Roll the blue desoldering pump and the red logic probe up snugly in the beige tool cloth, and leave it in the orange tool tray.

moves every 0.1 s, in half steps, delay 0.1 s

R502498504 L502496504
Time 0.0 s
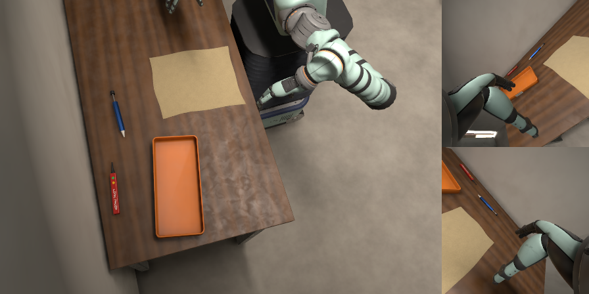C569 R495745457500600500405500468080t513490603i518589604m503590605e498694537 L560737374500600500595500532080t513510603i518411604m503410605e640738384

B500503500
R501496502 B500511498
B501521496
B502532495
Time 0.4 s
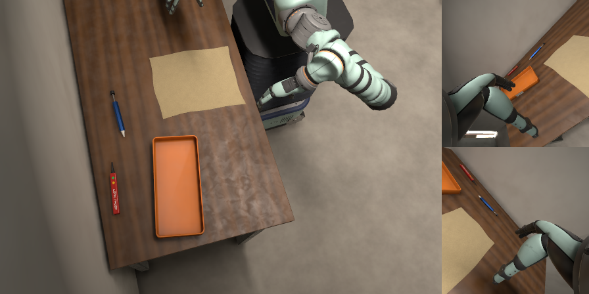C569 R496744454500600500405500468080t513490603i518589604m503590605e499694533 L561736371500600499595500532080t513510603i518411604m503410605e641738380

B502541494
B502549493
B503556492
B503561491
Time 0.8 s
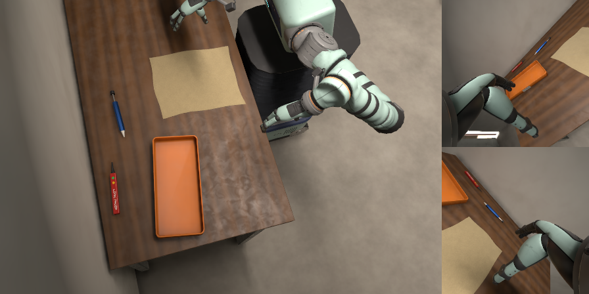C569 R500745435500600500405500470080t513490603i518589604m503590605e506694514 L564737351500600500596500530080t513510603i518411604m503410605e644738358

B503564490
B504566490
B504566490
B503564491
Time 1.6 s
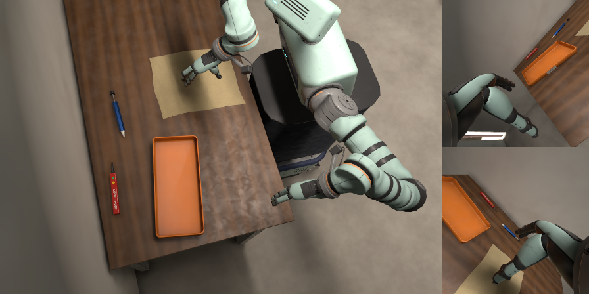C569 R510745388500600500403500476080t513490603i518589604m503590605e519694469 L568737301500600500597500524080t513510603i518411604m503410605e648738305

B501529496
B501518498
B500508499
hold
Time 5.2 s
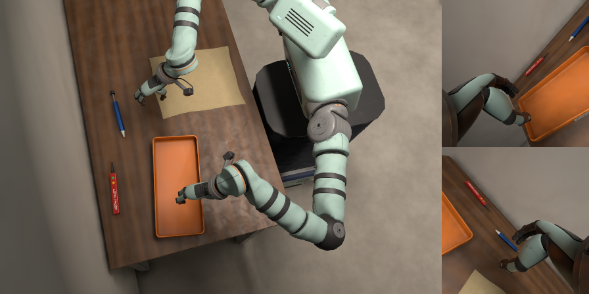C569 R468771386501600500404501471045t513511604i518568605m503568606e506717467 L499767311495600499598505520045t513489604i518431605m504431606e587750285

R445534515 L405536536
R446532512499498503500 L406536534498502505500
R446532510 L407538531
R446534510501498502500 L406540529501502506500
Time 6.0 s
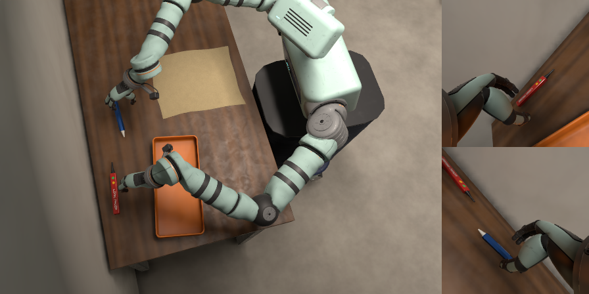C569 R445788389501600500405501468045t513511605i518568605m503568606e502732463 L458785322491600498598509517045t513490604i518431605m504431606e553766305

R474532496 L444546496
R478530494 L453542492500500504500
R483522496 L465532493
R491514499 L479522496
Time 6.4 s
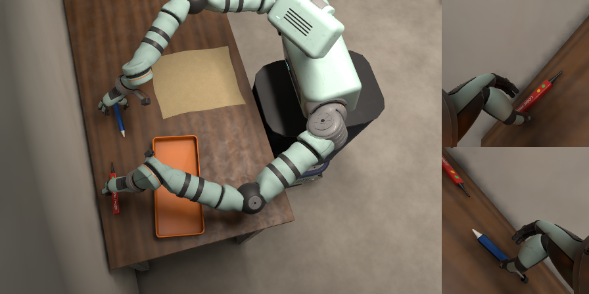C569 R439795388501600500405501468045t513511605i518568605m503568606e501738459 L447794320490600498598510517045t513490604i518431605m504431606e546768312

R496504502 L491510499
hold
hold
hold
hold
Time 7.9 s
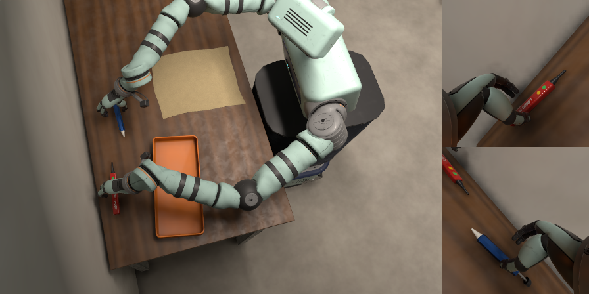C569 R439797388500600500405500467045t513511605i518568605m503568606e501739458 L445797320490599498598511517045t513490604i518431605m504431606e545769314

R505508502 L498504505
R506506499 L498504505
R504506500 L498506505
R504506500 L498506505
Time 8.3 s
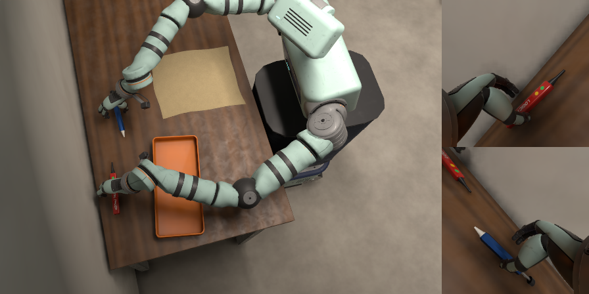C569 R439799388500600500405500467045t513511605i518568605m503568606e501740458 L444799321490599498598511517045t513490604i518431605m504431606e544769315

R504506500 L497506503
R504506500 L499504503500500500500
R503504503 L500504504
R503504503 L502504504
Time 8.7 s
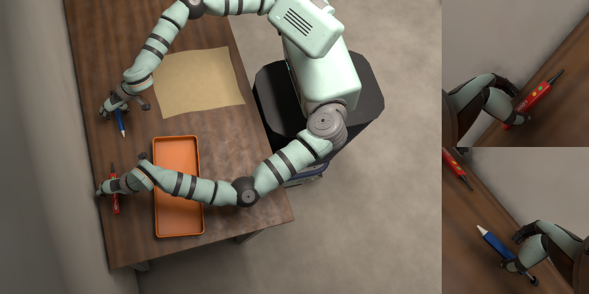C569 R440801387500600500405500467045t513511605i518568605m503568606e501741458 L443801321490599498598510517045t513490604i518431605m504431606e543770316

R503504503 L502504504
R503504503 L502506504
R503506503 L503506503
R503506501 L503504501
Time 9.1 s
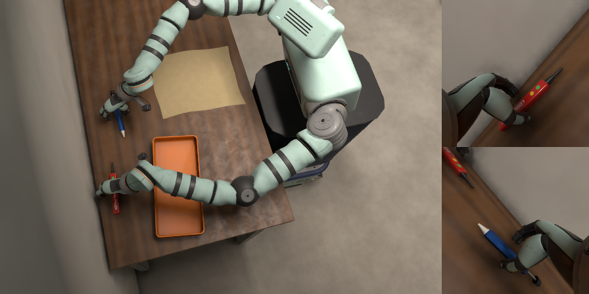C569 R440803387500600500405500467045t513511605i518568605m503568606e501742458 L443803321490599498598510517045t513490604i518431605m504431606e544771317

R503504501 L503504501
R503504503 L503504503
R503504503 L505504502
R503504503 L504504500
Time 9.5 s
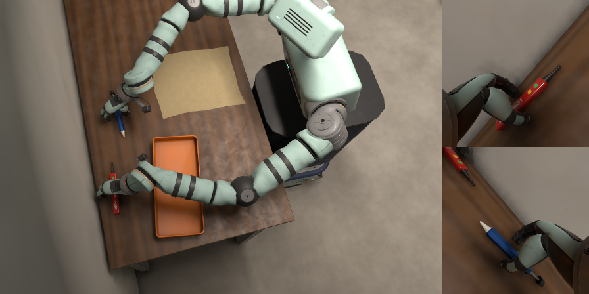C569 R440805387500600500405500467045t513511605i518568605m503568606e501743457 L443804321490599498598510517045t513489604i518431605m504431606e544771317

R503504501 L503506501
R503506501m500500499 L503510501
R503498501 L503498501
Lt500502500
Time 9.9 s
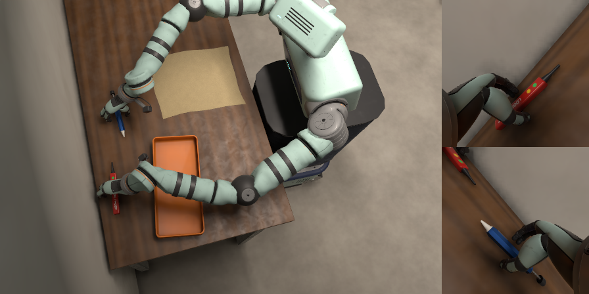C569 R440805387500600500405500467045t513511604i518568605m503569605e501744457 L443804322490599498598510517044t513488604i518431605m504431606e543771317

Rt500499500
hold
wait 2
R503494501t500504500i500495500m500496500 L503496501t500496500i500505500m500505499
R503492501t500505500 L503494501t500495500
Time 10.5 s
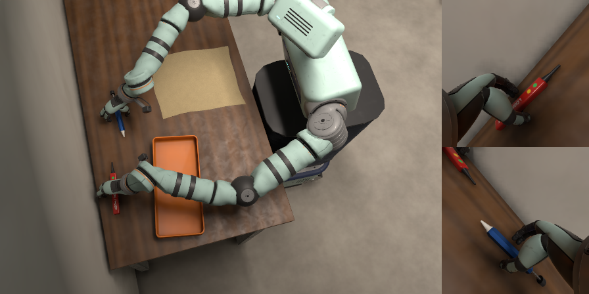C569 R440805387500600500405500467045t513510604i518568605m503568605e501744457 L443804321490599498598510517044t513489604i518432605m504432606e544771317

Ri500495500m500496500 Li500505500m500506499
Rt500504500i500495500m500496500 L503494501t500496500i500505500m500505500
Rt500504500i500495500m500496500 Lt500496500i500505500m500504500
Rt500504500m500496500 Lm500504500
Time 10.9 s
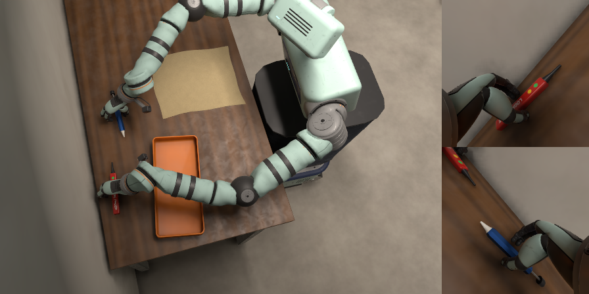C569 R440805387500600500405500467033t513516605i518561605m504563605e501743457 L443804321490599498598510517032t513484604i518439605m504439605e544771317

Rt500504500i500496500m500496500 Lt500496500i500505500m500504500
Rt500504500i500496500m500496500 Lt500496500i500504500m500504500
Rt500504500i500496500m500496500 Lt500496500i500504500m500504500
Rt500504500i500496500m500496500 Lt500496500i500505500m500504500
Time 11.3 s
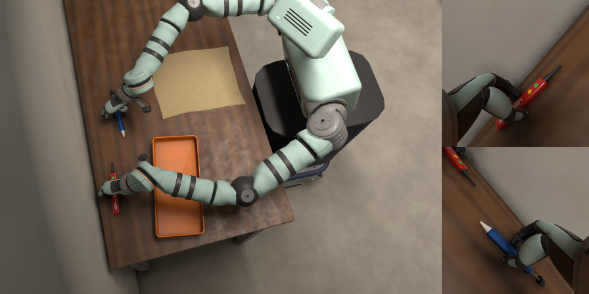C569 R440805387500600500405500467024t513520605i518556605m504558605e501743457 L443804321490599498598510517023t513480604i518444605m504444605e544771317

Rt500505500i500496500m500496500 Lt500496500m500504500
Rt500505500i500496500m500496500 L503494503t500496500i500505500m500504500
R503490503t500505500i500495500m500496500 L505486502t500498500i500503500m500504500
R505482502t499500500i501500500m500496501 L505476502t500499500i500501500m500499500
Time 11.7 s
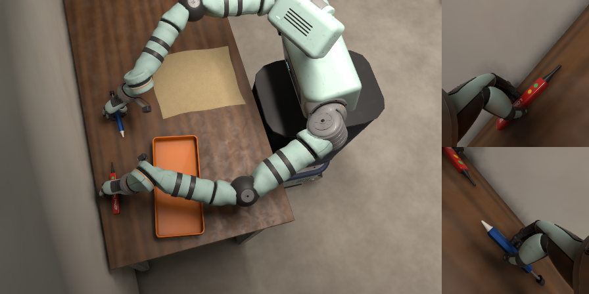C569 R440804387500600500405500467016t513524605i518553606m504553605e501743457 L443803321490599498598510517018t513478605i518448606m504447605e544771317

R508472503m500496501 L508460503t500491498i500505498m500501499
R511464504t500507499i500496499m500500499 L513448505t501483495i500509496m500503498
R518462507t501516496i499491498m500498498 L525446513500504500500t502479492i499513495m500506497
R528468510t502522493i499487496m500496497 L537452521500506500500t502480493m500506498
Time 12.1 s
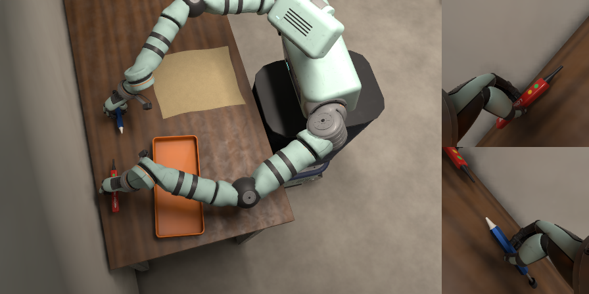C569 R442798388500600500405500467015t512525605i518552606m504553605e501738460 L445794322489599498598511516015t513475604i518448605m504447605e545768314

R540478513500502500500t503522492i499486495m500494497 L556464530500506500500m500507498
R552486515500504500500i499484494m500492497 L572472541501508497500
R562492517 L580476544501512497500i500513495
R566492517502502499500 L581478546499512498500
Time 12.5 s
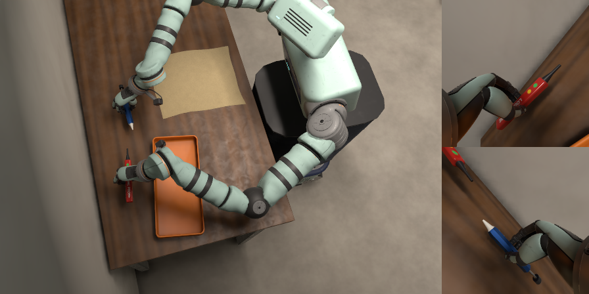C569 R452795391499600499405499469013t512526605i519552606m503552605e501732467 L460788330489599499599511509015t513475604i517448605m503448605e553770306

R565494520502504499500 L581480548501512497500
R564494518499504498500 L583480547501512497500
R564496518499504498500 L583480547502512499500
R564496518502504499500 L581480548501512497500
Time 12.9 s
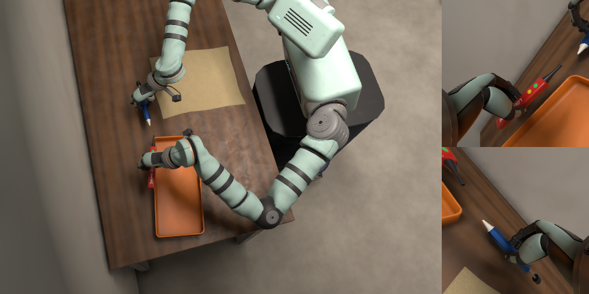C569 R466794395499600499404499472013t512526605i519551606m503552605e502727472 L477784341488599499599512501015t513475604i518448605m503447605e561769299

R566494517502504499500 L581480548501510497500
R564494518501504497500 L581478548501510497500
R562496517501504497500 L580480544501512497500
R559496516502504499500 L573482543501512497500
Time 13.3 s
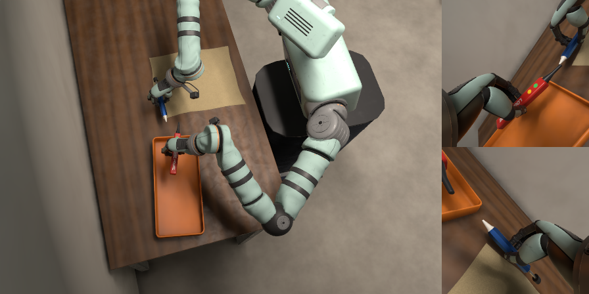C569 R480793398499600500403499475013t512526605i519551606m503552605e504723475 L494780351488599500599511493015t513475604i518448605m503448605e566765294

R544496512 L555486533501508497500
R528496510 L537488521
R513496505499502498500 L518492512501502497500
hold
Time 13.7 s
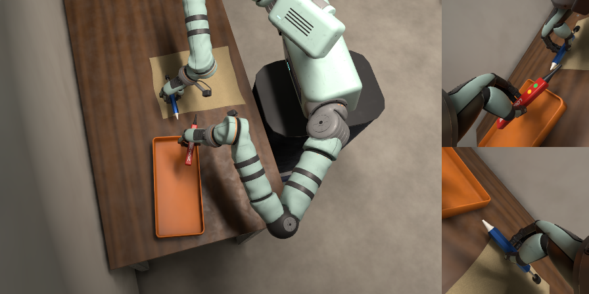C569 R486793400499600500403499476013t512526605i519551606m503552605e504721476 L503778356489599501599511489015t513475604i518448605m503448605e568761293

hold
hold
B499500500
Rt504521492 B493497500
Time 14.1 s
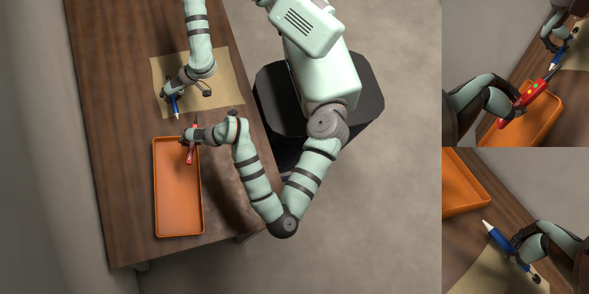C569 R486793400500600500403500477013t512526605i519551606m503552605e504721476 L503778356490599501599510489015t513475604i518448605m503448605e568761293

B482491500
R507494506 B469485501
B458480501
B451476501
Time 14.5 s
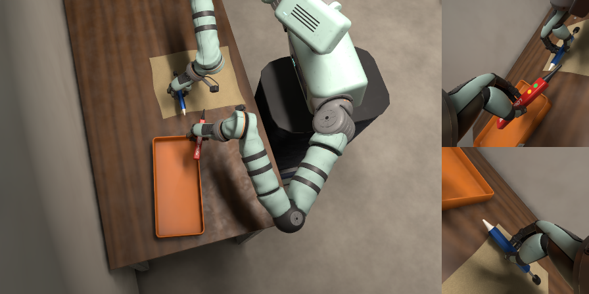C569 R497793409500600500403500476013t513526605i519551606m503552605e515721485 L514778364490599502599510489015t513475604i518448605m503447605e579761302

R503496503 L503496503 B448474501
B448475501
B452477500
B459480500
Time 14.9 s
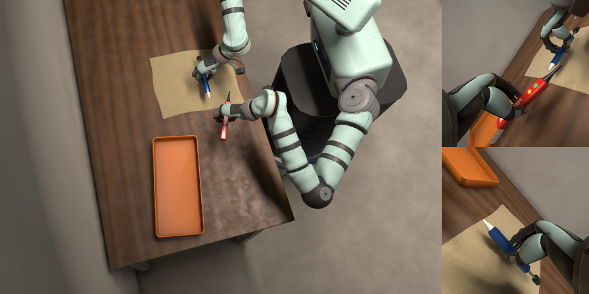C569 R517793425500600500403500476013t513526605i519551606m503552605e534721500 L534778380490599501599510489015t513475604i518448605m503448605e598762318

Lt503481494i499513496m501507497 B469485501
B482491501
L498500494500500500500
L496502495
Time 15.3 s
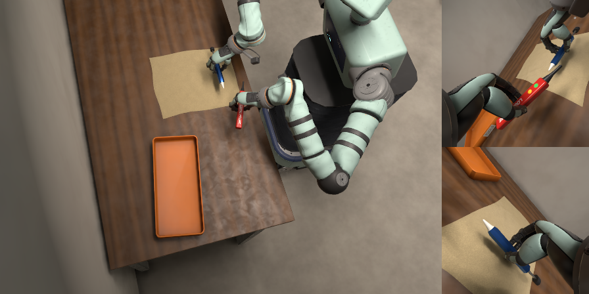C569 R525793431500600500403500476013t513526605i519551606m503552605e542721506 L541777387490599501599510489015t513476604i518449605m504448605e606762324

hold
hold
hold
hold
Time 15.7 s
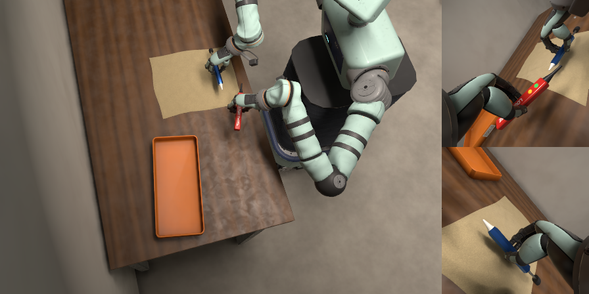C569 R524793430500600500403500476013t513526605i519551606m503552605e542721506 L541778386490599501599511489015t513476604i518449605m504448605e606761324

hold
hold
R500504500 L494500501500496500500
R501510502 L489504500500492500500
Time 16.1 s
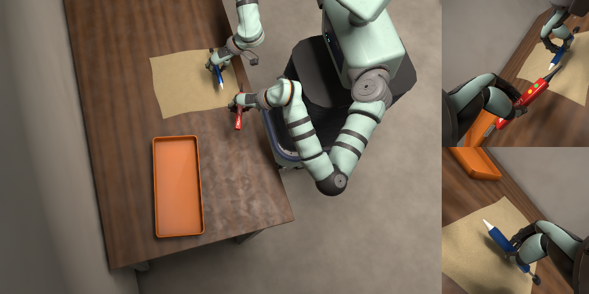C569 R524794430500600500403500476013t513526605i519551606m503552605e541721506 L540778386490599501599510491015t513476604i518449605m504448605e606762324

R499520503 L478510499500484500500
R496530502 L466518497498478501500
R496530500 L462522497498476501500
R497524499 L459522496500476500500
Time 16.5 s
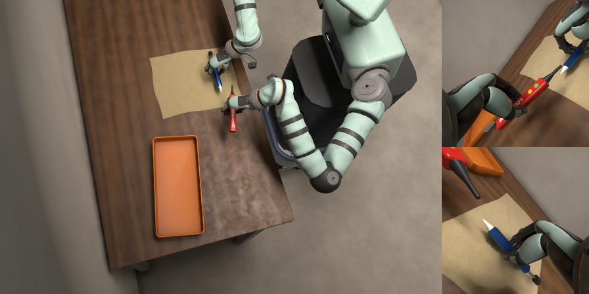C569 R523800430500600500403500476013t513526605i519551606m503552605e540725504 L533783385490600499599510505015t513476604i518449605m504448605e601764327

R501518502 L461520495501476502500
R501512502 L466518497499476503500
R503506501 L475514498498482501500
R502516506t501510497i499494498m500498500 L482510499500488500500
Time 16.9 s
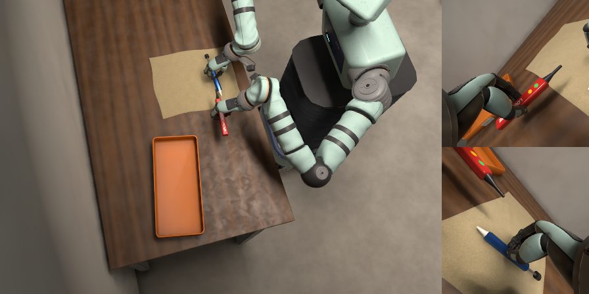C569 R523801430499600499403499476000t514535602i518544603m503548603e540726504 L526787384490599498597510522015t513476604i518449605m504448605e596766332

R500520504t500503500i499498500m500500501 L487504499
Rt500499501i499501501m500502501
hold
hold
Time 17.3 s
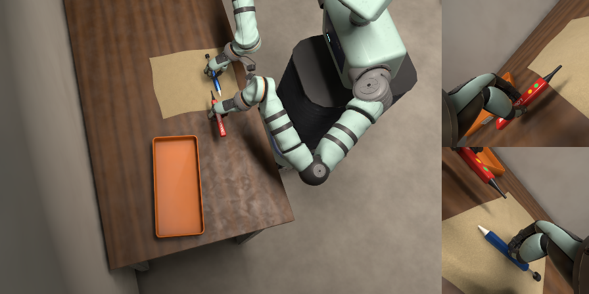C569 R523802430499600499403499476001t513536602i517548605m503551605e540727504 L524788384490599498597510524015t513476604i518449605m504448605e595766332

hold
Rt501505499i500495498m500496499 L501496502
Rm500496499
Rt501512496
